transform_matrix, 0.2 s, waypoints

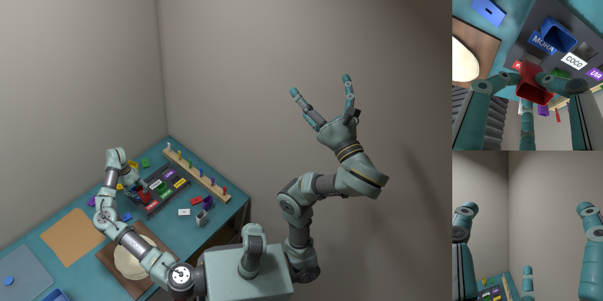R 230 -145 982, 96 21 18, 27 -86 -44, 142, tips 0 -82 147, 71 41 147, -71 41 147. L 553 386 156, -11 -29 -95, 98 14 -16, 27, tips 0 22 147, 17 -10 146, -19 -11 147. Base. Camera -376 213 1533, 63 -15 -76, -15 -99 7
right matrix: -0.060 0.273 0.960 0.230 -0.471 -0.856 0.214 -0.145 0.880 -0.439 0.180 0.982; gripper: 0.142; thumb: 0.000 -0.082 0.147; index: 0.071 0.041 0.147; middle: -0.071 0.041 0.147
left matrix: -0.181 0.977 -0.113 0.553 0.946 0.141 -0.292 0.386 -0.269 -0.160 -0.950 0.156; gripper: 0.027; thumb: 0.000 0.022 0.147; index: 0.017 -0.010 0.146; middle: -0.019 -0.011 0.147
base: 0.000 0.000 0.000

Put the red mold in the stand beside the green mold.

right matrix: -0.060 0.273 0.960 0.230 -0.471 -0.856 0.213 -0.145 0.880 -0.440 0.180 0.981
left matrix: -0.179 0.978 -0.106 0.553 0.942 0.139 -0.307 0.386 -0.286 -0.155 -0.946 0.153; gripper: 0.012; thumb: 0.000 0.013 0.143; index: 0.008 -0.005 0.142; middle: -0.008 -0.003 0.142
